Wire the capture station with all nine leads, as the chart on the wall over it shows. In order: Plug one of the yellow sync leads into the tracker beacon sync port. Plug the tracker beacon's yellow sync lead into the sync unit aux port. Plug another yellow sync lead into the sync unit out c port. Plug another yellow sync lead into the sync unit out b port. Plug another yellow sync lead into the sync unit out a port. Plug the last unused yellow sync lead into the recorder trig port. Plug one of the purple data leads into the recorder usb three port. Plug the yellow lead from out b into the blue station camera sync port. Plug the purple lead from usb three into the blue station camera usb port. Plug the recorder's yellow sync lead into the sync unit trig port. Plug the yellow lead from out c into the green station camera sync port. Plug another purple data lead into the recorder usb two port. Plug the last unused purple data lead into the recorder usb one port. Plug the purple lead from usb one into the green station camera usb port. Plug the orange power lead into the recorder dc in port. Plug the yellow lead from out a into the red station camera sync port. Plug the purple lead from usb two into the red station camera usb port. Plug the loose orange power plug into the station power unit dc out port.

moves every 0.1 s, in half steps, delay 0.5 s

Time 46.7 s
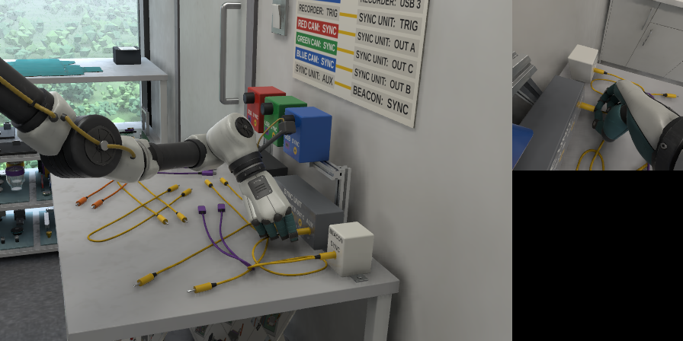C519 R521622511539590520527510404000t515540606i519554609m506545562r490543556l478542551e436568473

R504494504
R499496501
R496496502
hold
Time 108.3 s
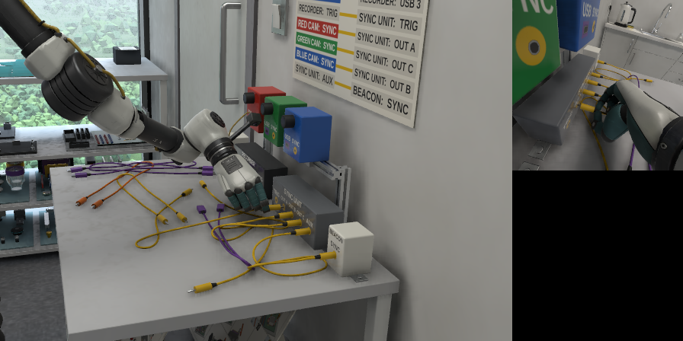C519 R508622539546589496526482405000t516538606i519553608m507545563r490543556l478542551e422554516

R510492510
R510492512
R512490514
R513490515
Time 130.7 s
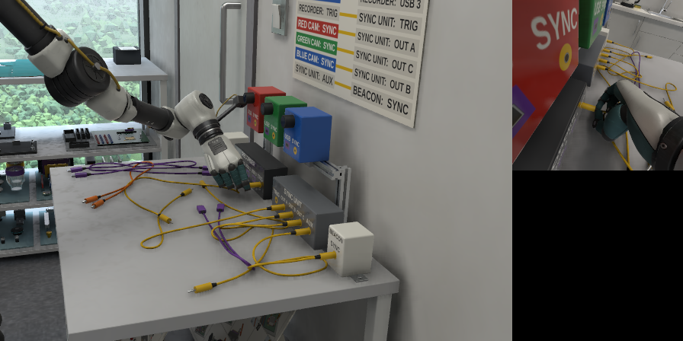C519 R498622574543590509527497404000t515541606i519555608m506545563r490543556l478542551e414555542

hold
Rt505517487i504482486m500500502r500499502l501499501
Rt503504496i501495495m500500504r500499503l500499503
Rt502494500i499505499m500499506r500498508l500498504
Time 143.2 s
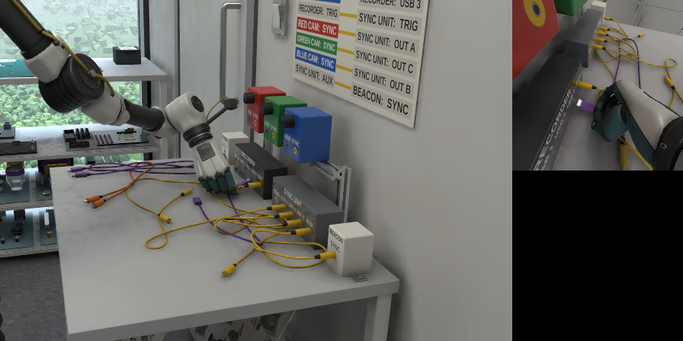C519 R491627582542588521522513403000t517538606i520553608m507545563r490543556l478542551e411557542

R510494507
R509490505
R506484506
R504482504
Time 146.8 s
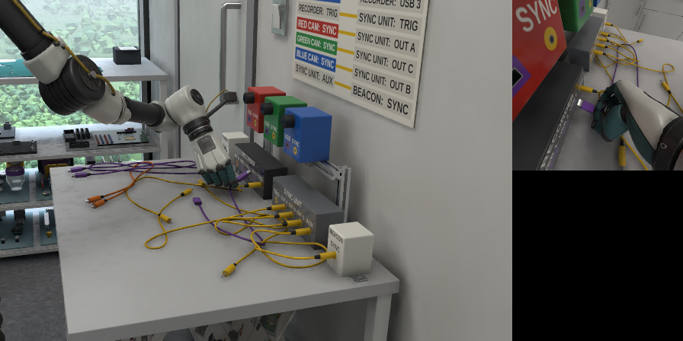C519 R491624582542588520524511403000t517538606i519553608m507545563r490543556l478542551e412558540

R503500500t502509495i501491495
R500500500t502511494i502490494
Rt502512493i501489493
Rt502513492i499488493
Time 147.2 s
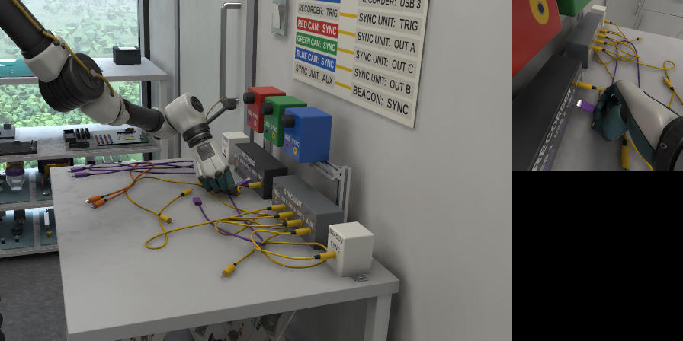C519 R491627582543588519522510403000t517538607i519553608m507545563r490543556l478542551e411557543

Rt503515491i501487491
hold
hold
R500498500507498504500i502486491
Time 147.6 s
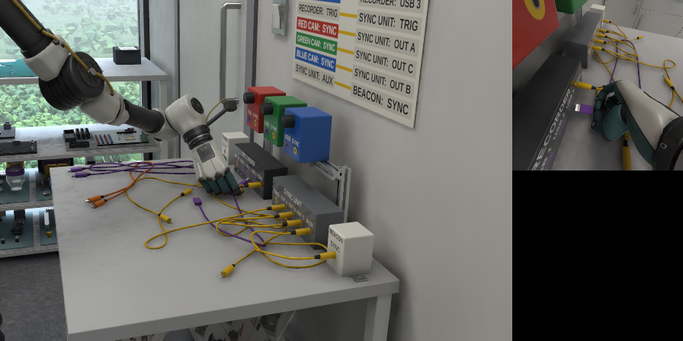C519 R491627581543588518522510403000t516538607i521552608m507545563r490543556l478542551e411557544

R503496500511498505500
R504496501510498504500
R506496503
R507498504
R507496504
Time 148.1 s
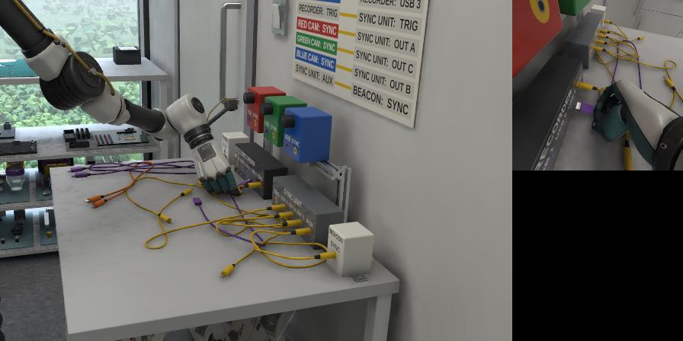C519 R491627582543588519522510403000t516538607i520553608m507545563r490543556l478542551e411557544

R504492504
R502488504
R500486506
R499484504
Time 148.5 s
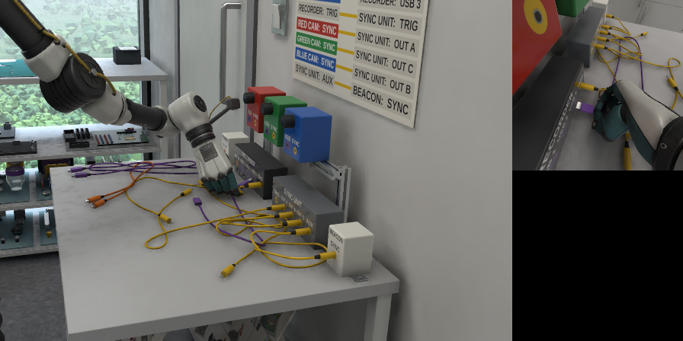C519 R492627582541588524522515404000t515538607i519552608m507545563r490543556l478542551e413557542

R499482504
R499482504
R499482504
R499482504
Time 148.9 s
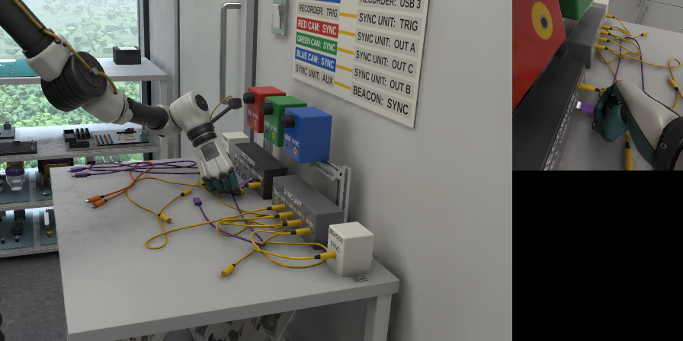C519 R493626582541588523522515404000t515538607i519553608m507545563r490543556l478542551e413557541

R499482504
R497482506
R497486506t504513492i503488492
R499490504t503509495i501491495
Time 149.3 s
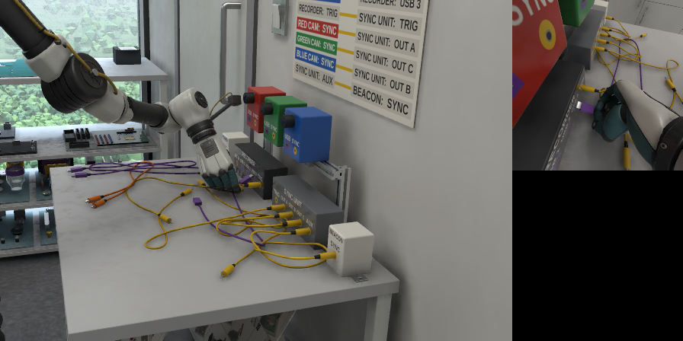C519 R492624582541588524522516404000t515538607i519553608m507545563r490543556l478542551e413557540

Rt503507496i502493496
Ri500493496
hold
hold
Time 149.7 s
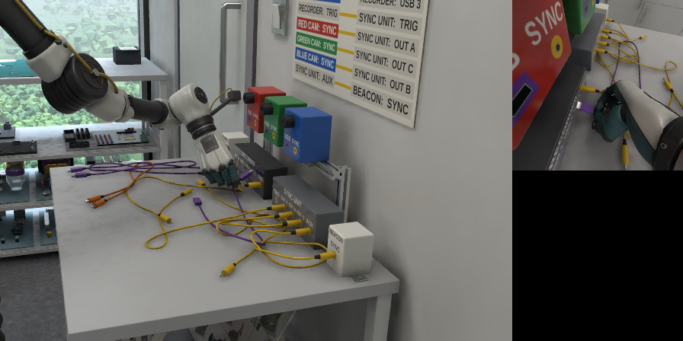C519 R492622583541588524523516404000t515538607i519552608m507545563r490543556l478542551e414557539

hold
hold
R497494500
hold
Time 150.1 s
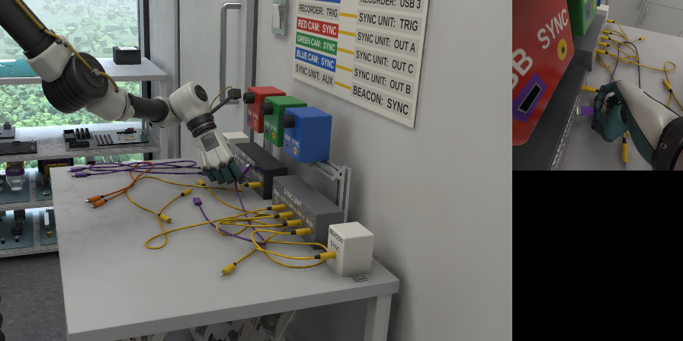C519 R492621584541588524523516404000t516538607i520552608m507545563r490543556l478542551e414557540

hold
hold
R494496497
R493496496
R490496496
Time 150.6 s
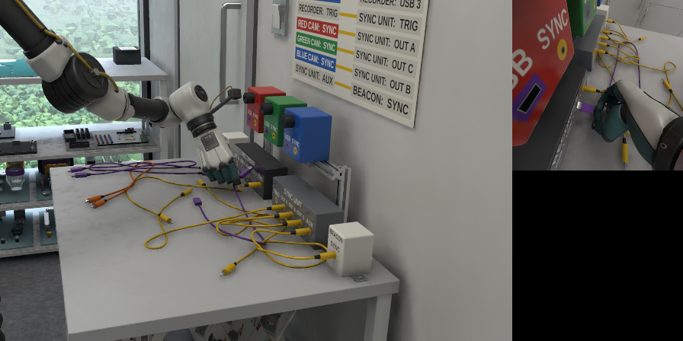C519 R492621584541588524523516404000t515538607i519552608m507545563r490543556l478542551e414557539

R489496495
R489496495
R490496496
hold
R497496500
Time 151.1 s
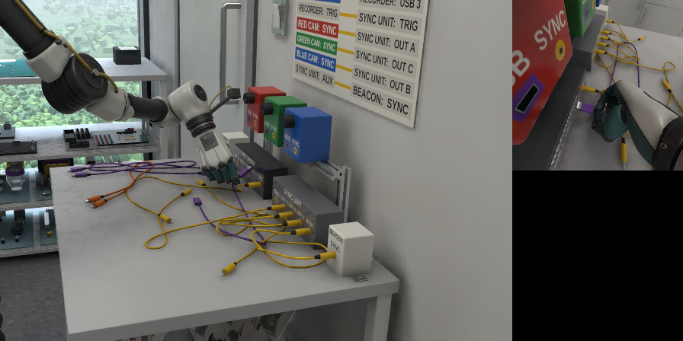C519 R492621584541588524523516404000t516538607i519552608m507545563r490543556l478542551e413557538

hold
hold
hold
R500506497501500499500
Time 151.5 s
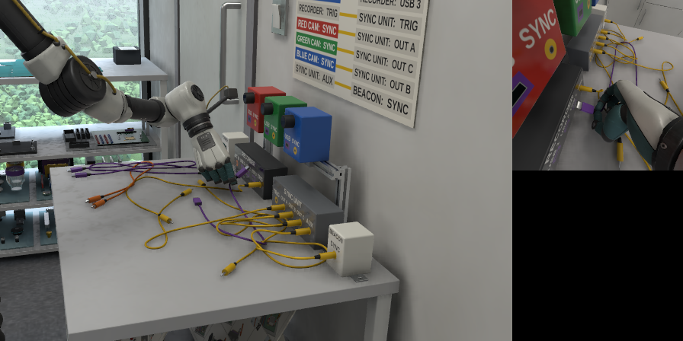C519 R490621583541588524523516404000t516538607i519552608m507545563r490543556l478542551e413558536

R501516496503500497500
R501522493503500494500
R500522494504500493500
R500524494504500493500
R501522496
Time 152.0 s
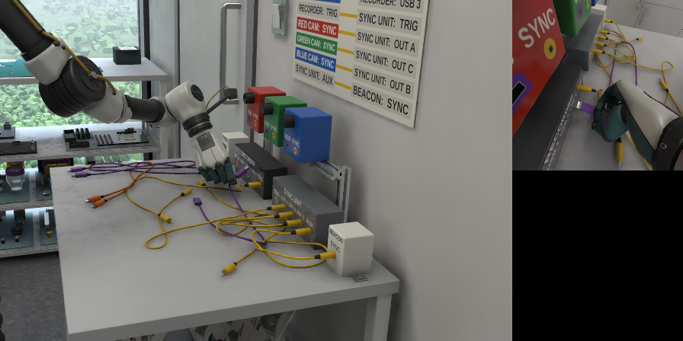C519 R490621583541588524523516404000t516538607i519552608m507545563r490543556l478542551e413558537

R504512498503500497500
R506508500t503510495i502492496
Rt503511494i502491495
Rt503513493i502490494
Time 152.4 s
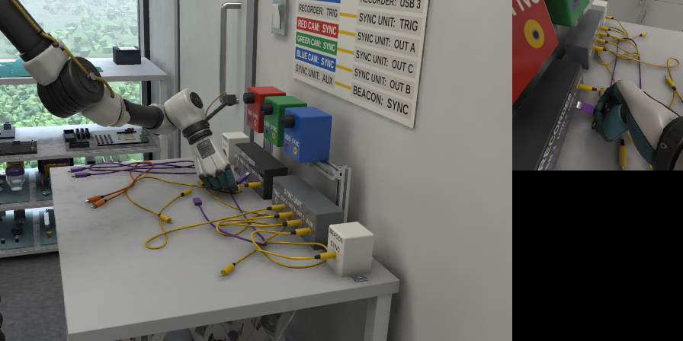C519 R491625582543586526523517404000t516538607i519552608m507545563r490543556l478542551e412559537

Rt503514492i502489493
R501506501t504516491i503488492
Rt503516490
hold
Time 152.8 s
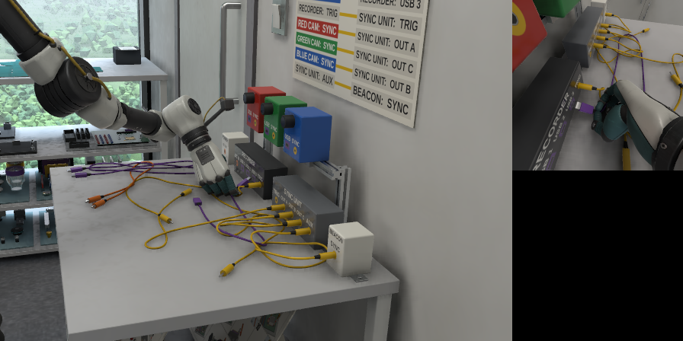C519 R492627582546585527524517404000t516537607i519551608m507545563r490543556l478542551e411559538

hold
hold
R500508500496500507500
R500508500493500513500
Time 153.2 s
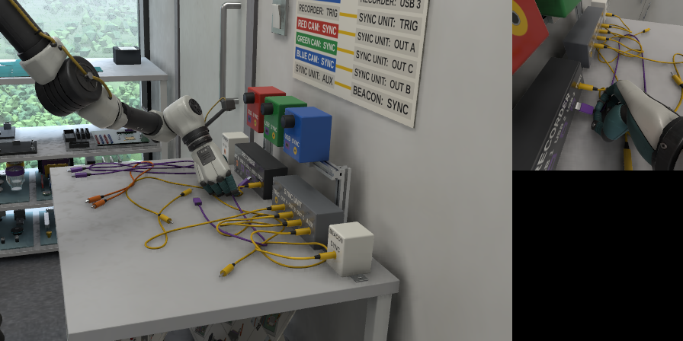C519 R492627582546585527524517404000t516537607i519551608m507545563r490543556l478542551e411558539

R503508500495500511500
R506508503
R507506501
R507504504
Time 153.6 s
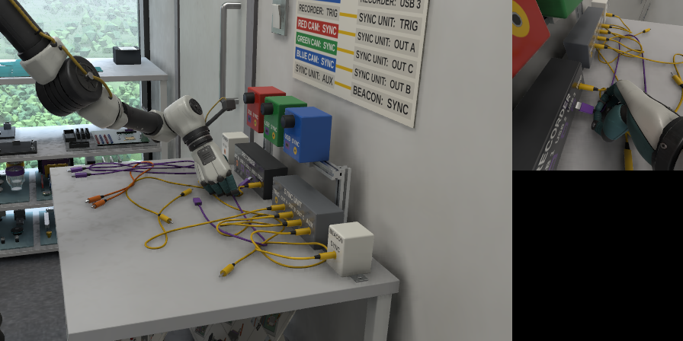C519 R492627582546585526524517404000t516537607i519551608m507544563r490543556l478542551e411558539

R506502503
R502496504
R500492503
R500490503
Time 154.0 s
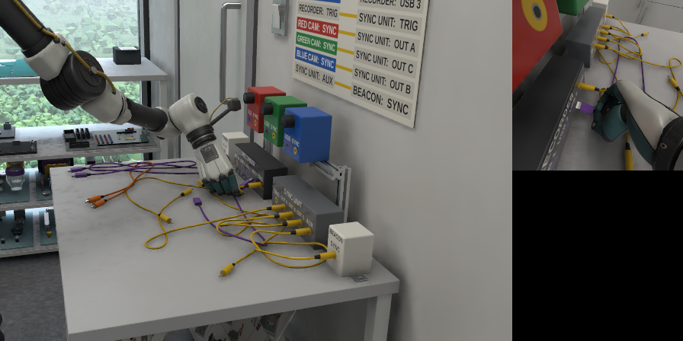C519 R493628582541588523522515404000t516537607i519551607m507544563r490543556l478542551e412556543

R497486503
R497482503
R497480503
R499480504
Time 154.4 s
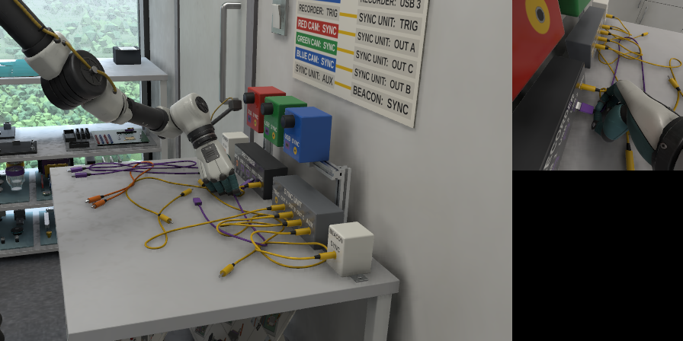C519 R493627582541588523522515404000t516537607i519551608m507545563r490543556l478542551e413556542

R499480504
R500480503
R502478504
R500478506
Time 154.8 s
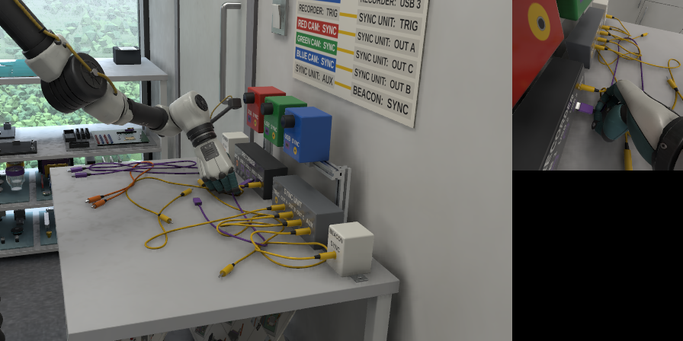C519 R492626582540588523522515404000t515538607i519552608m507545563r490543556l478542551e413557540

R503482508
hold
R506490506
hold
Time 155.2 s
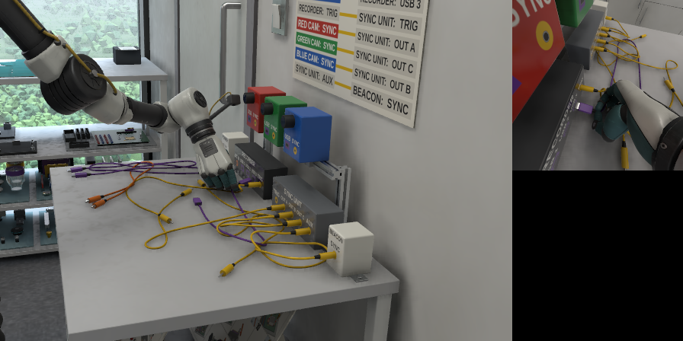C519 R492624582540588524522515404000t515538607i519552608m507545563r490543556l478542551e413557539

hold
Rt504513493i502489494
Rt504510494i502491495
R507488504t504509495i502493496
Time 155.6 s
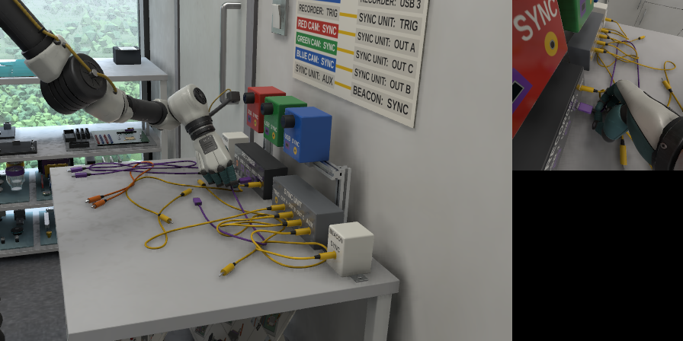C519 R491623583540588523522515404000t515538607i519552608m507545563r490543556l478542551e413557539

R509488503t503507496i501494496
R510486504i500494497
R510488504t504505497i498494496
R509488503t505505498m500500501r500499501l501500501
R511488503t505504498i501495497m500500502
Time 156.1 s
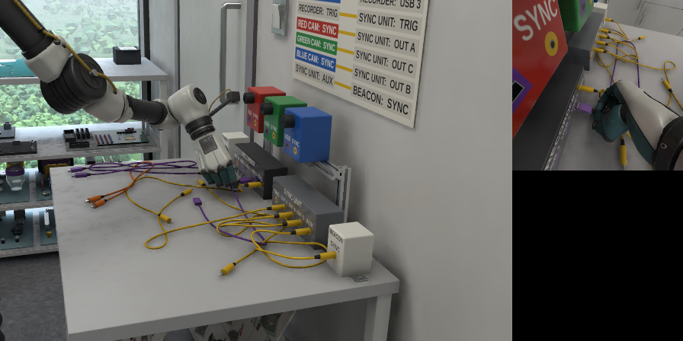C519 R491623583540588524522515404000t515538607i519552608m507545563r490543556l478542551e413557539

R511488503r500499502l501499502
R511488503m500500502
Rm500500502r500499502l500499502
Rt503505498i501495498
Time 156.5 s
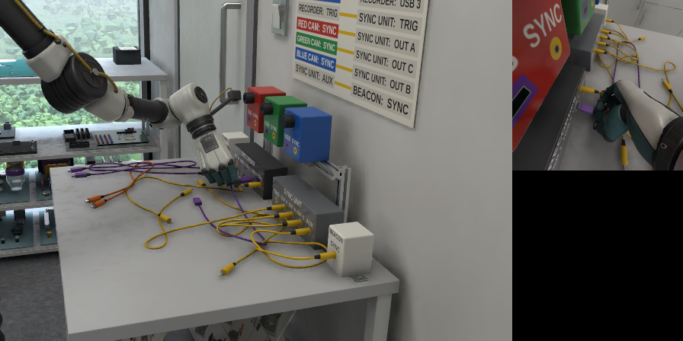C519 R492622583540588524522515404000t513538606i519553609m507545563r490543556l478542551e414557539

Rm500500502
Rr500500501
R509492505l501500501
hold
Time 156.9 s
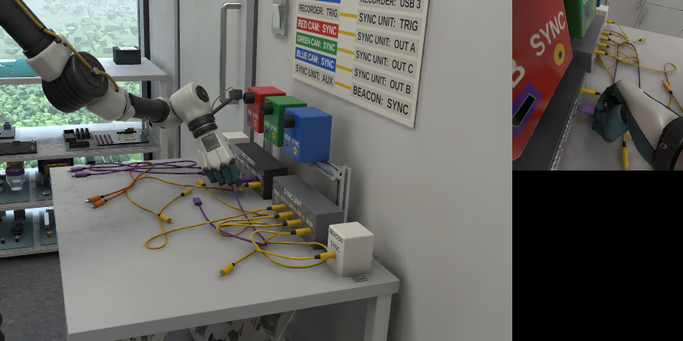C519 R493621582540588523522515404000t515537607i519554608m507544565r490542558l479541553e414556539

hold
R509490514t503507496i501493496m500499501r500500501
R510490521t504515492i503485491
R512488525t505523484i504478483m500500499r500500499
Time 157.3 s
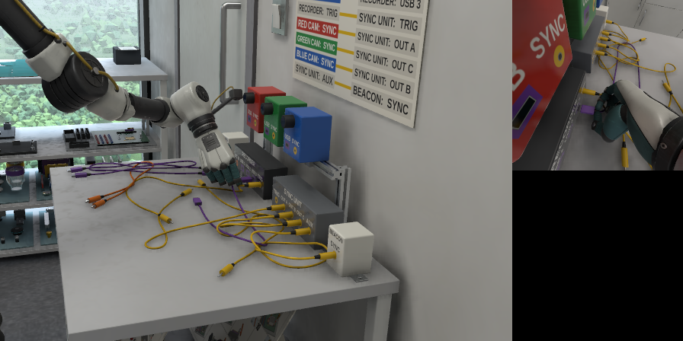C519 R493621582540588523522515404000t516537607i519554609m507544567r490541560l479540554e414556539

R515488522t506527480i506475479m500501498r499501497l500501498
R520486519t506527479m500500497
R524486518m500500497r500501497l500500498
R527486518r500501498l500500498
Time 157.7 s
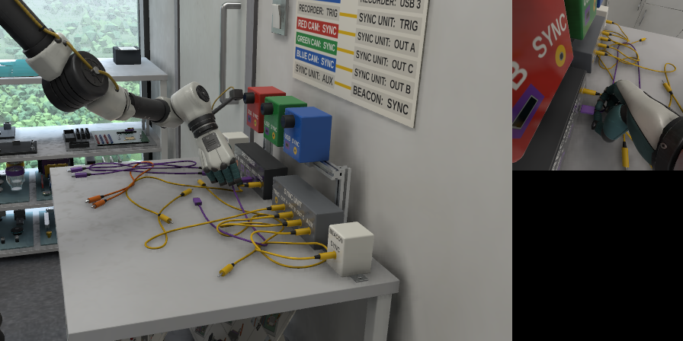C519 R493621583540589523522515404000t516537607i519554608m507544568r490541561l479540555e414556541

R526488516m500501498
R524486518
R522486515
R512490511
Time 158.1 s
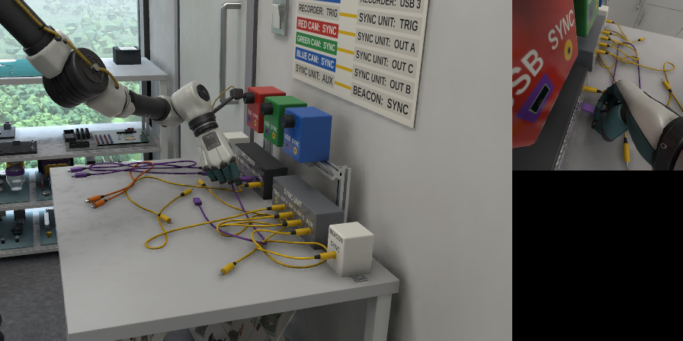C519 R493621584540589523522515404000t516539607i519555609m507544565r490542558l478541553e414555543

R503494503
R499496501
R496498499
R497496503
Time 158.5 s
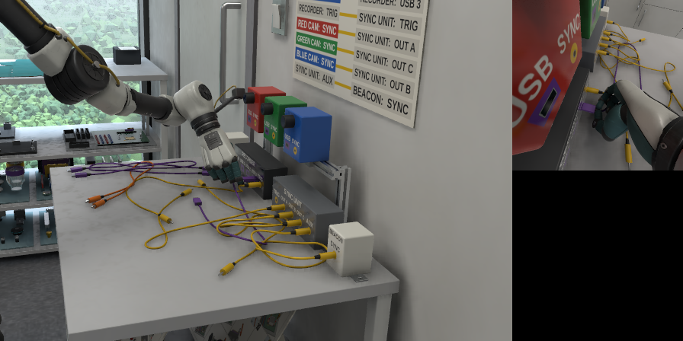C519 R494621584540589522521515403000t515540607i518556609m507545563r490543556l478541551e414554545

R499494504
hold
hold
Rt506524480i506474480
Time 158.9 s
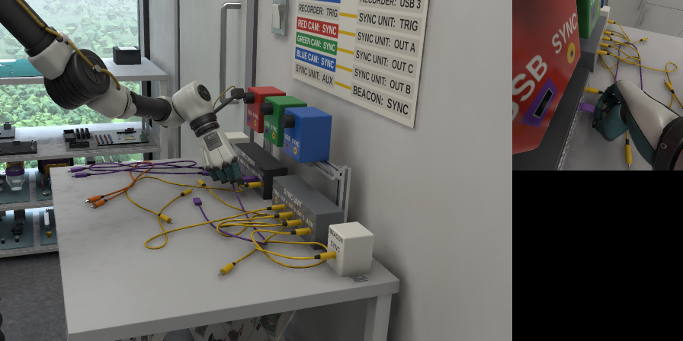C519 R494621584541588524523515404000t515540607i518556609m507545563r490543556l478541551e414555542

Rt505518486i505479485m500499502r500499501l500500501
Rt503505494i502493494m500500506r500498506l501499505
Rt502494499i500504498m499499510r500499506
Rt502493500i499506499r500499504l501498507
Rt501492501i498507500m500500505r500500502l500499504
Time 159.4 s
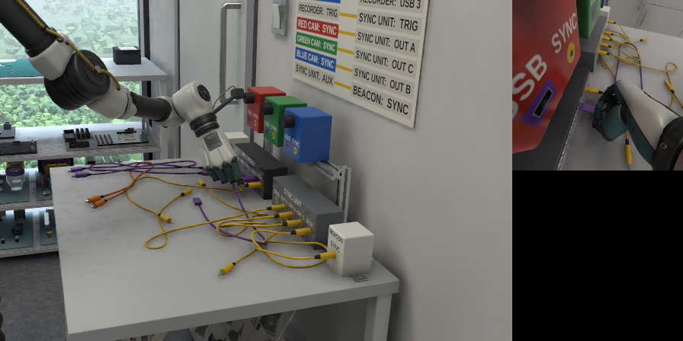C519 R494621584541588523523515404000t515540607i518556609m507545563r490543556l478541551e414556542

Ri499504501m500500502r500500502
Rt500498500i500501500r500500502l500500501
R497494497t500501500i500499500r500500502
R487484496
R474472492r500499501
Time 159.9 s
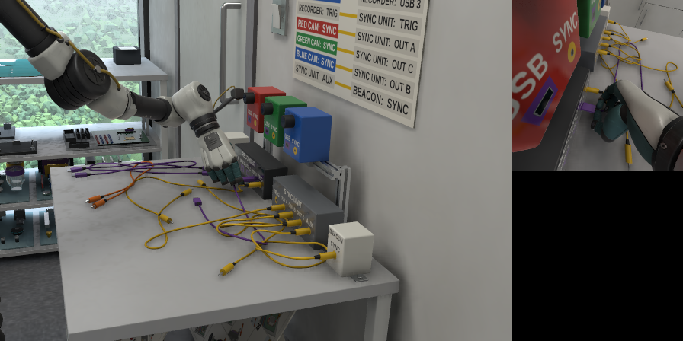C519 R494621585541588524523515404001t517535606i518560607m506544573r490541562l479539558e414556542

R459460491r500499501
R447448491
R442432503501494501500
R441416518503486500500
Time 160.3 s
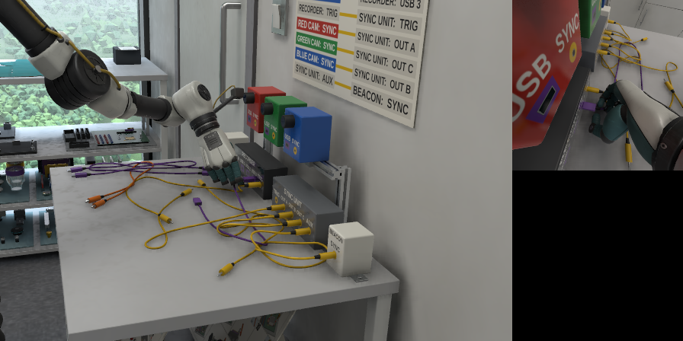C519 R494621585541588524523515404006t518532606i518562608m506544574r490541565l478539559e414556541

R444408535504478501500
R446408548506472503500
R445414558509466505500
R442422564510460504500
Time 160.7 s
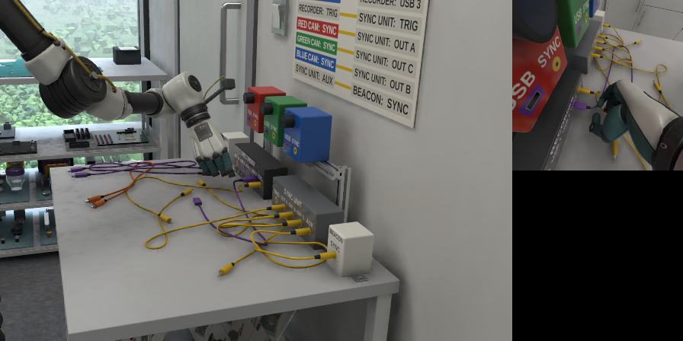C519 R486613583541588524523516404005t518533607i518562608m506544574r490540566l479539559e414559530

R445438561510460504500
R452454553509462505500
R464472540507470504500
R472486529504478504500
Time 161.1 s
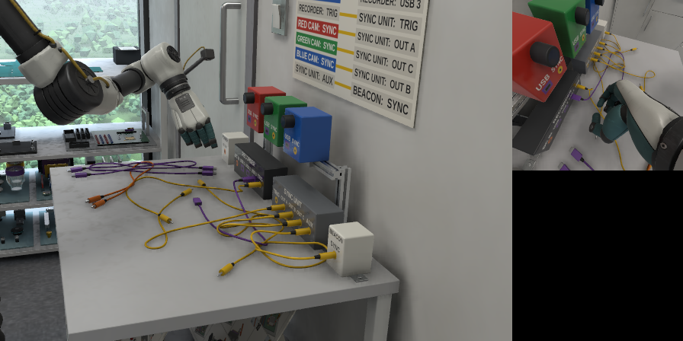C519 R475595591535588533538519409005t518533607i518562608m506544574r490540566l479539559e414559527

R483494515501488501500
hold
hold
hold
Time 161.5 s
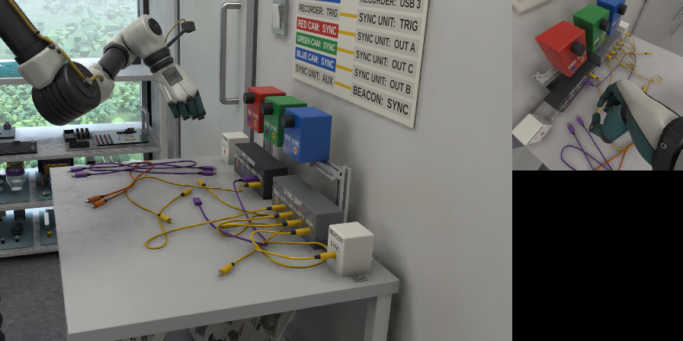C519 R464584603522586546559526424005t518533607i518562608m506544574r490540566l479539559e413560528

hold
B500500499
B496497490
B488491473
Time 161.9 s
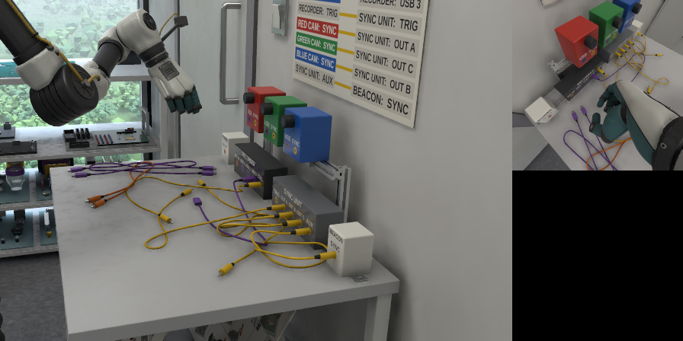C519 R462583606517586549564528429005t518533607i518562608m506544574r490540566l479539559e412561529

B479485454
R503496489 B474482441
B471481435
B473482438
B478485450
B486490468
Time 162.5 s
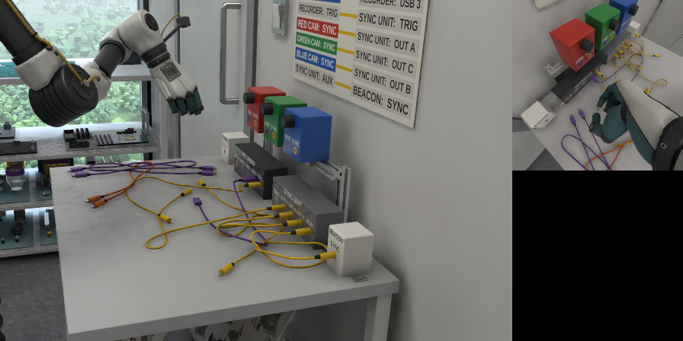C519 R467584597520586547561527425005t518533607i518562608m506544574r490540566l479539559e415560518

B494495485
B496495485
R502500507500500500500 B491489471
B484481452
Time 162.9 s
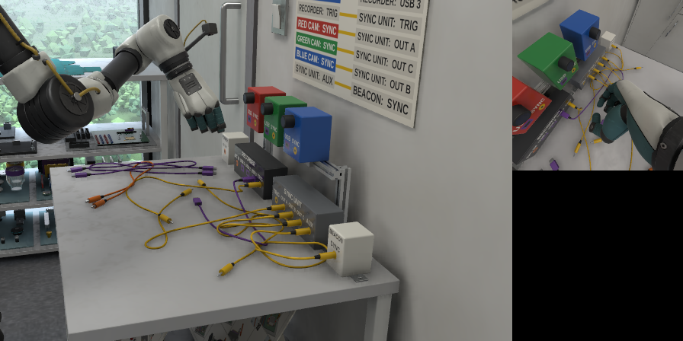C519 R483584556527586544547528416005t518533607i518562608m506544574r490540566l479539559e417561491

B480475441
B478474436
B479475440
B483480451
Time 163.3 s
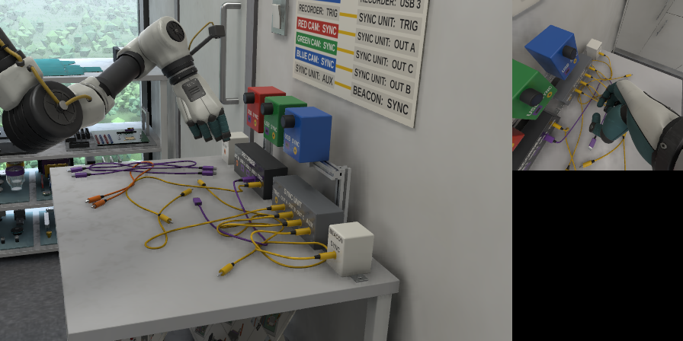C519 R486583546530586542543528414005t518533607i518562608m506544574r490540566l479539559e417561486

B490488469
B496496486
hold
hold
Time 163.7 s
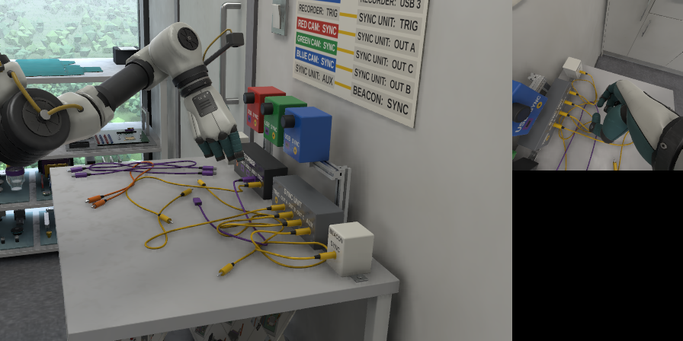C519 R496584510536585538529528409005t518533607i518562608m506543574r490540566l479539559e418560460

hold
hold
hold
hold
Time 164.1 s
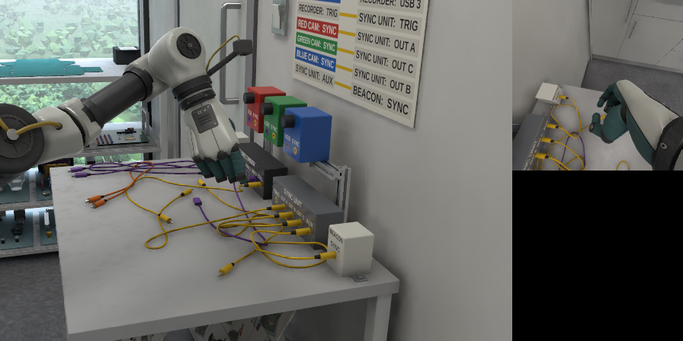C519 R498583487540585534520528406005t518533606i518562608m506543574r490540566l479539559e416561446

hold
hold
hold
hold
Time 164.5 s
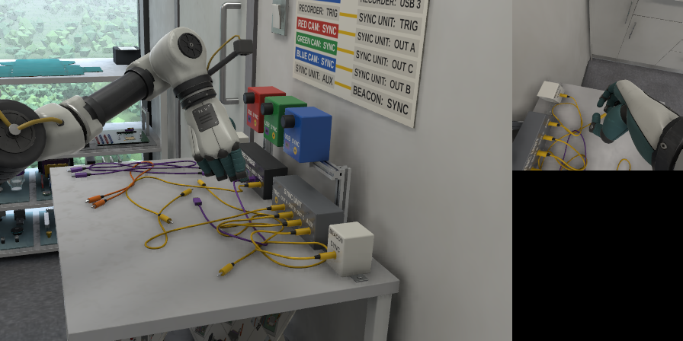C519 R498584488539586534520528406005t518533606i518562608m506543574r490540566l479539559e416560446

hold
R499508499e503508497
R497524500e501526496
R496544502e501542496
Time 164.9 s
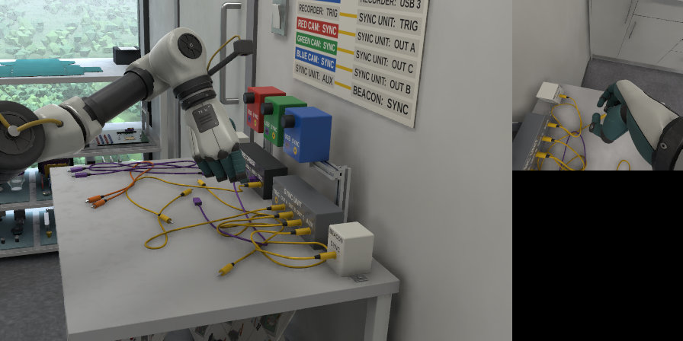C519 R498584488539585534520528406005t518533606i518562608m506544574r490540566l479539559e416560446

R497554503e500550497
R499552501e503548497
R500546500e504546496
R499542501e504544496
